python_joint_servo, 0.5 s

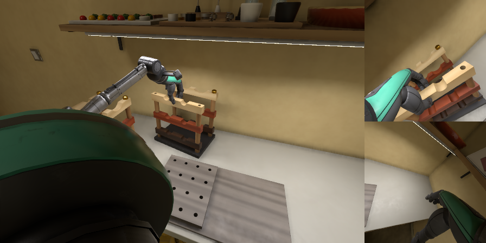R joints 73 28 -42 112 48 -116 54, 464 -92 423, 0 0 -100, 100 0 0, 96, tips 15 -12 123, 21 106 124, 4 106 125, -13 107 122, -28 104 102. L joints -16 70 37 83 65 -61 4, 429 671 276, 12 5 -99, -91 -39 -13, 21, tips 15 -28 124, 24 -64 125, 6 -64 125, -10 -43 56, -22 -41 51. Torso joints 388. Base. Head 56 33. Camera 57 74 617, 47 69 -55, 82 -57 -1
right.servo_j([1.270, 0.483, -0.734, 1.961, 0.833, -2.018, 0.936])
right.gripper.move(0.096)
right.move_thumb(0.015, -0.012, 0.123)
right.move_index(0.021, 0.106, 0.124)
right.move_middle(0.004, 0.106, 0.125)
right.move_ring(-0.013, 0.107, 0.122)
right.move_little(-0.028, 0.104, 0.102)
left.servo_j([-0.276, 1.224, 0.649, 1.445, 1.135, -1.070, 0.065])
left.gripper.move(0.021)
left.move_thumb(0.015, -0.028, 0.124)
left.move_index(0.024, -0.064, 0.125)
left.move_middle(0.006, -0.064, 0.125)
left.move_ring(-0.010, -0.043, 0.056)
left.move_little(-0.022, -0.041, 0.051)
torso.move(0.388)
base.move(0.000, 0.000, 0.000)
head.move(0.969, 0.570)

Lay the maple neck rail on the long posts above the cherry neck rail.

right.servo_j([1.270, 0.485, -0.732, 1.965, 0.835, -2.020, 0.937])
left.servo_j([-0.291, 1.188, 0.762, 1.534, 1.117, -1.186, 0.053])
left.gripper.move(0.027)
left.move_thumb(0.015, -0.024, 0.124)
left.move_index(0.024, -0.067, 0.125)
left.move_middle(0.006, -0.067, 0.126)
left.move_ring(-0.010, -0.042, 0.056)
left.move_little(-0.021, -0.041, 0.051)
